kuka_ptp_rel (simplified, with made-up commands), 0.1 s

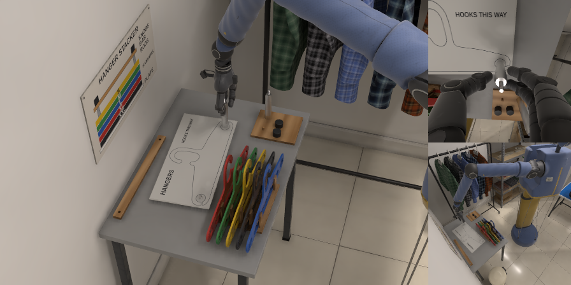R joints -25 102 -79 75 15 26 -113, 37 -1066 895, -1 0 -100, -85 -53 1, 28, tips 0 -26 177, 15 25 178, -15 25 178. Torso joints 926. Base. Camera 1211 302 2504, -45 -55 -71, -75 66 -3

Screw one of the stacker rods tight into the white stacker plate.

PTP_REL {A1 -2.06, A2 0.01, A3 0.93, A4 -0.10, A5 1.53, A6 -0.23, A7 -9.93}
GRIP(28.9)
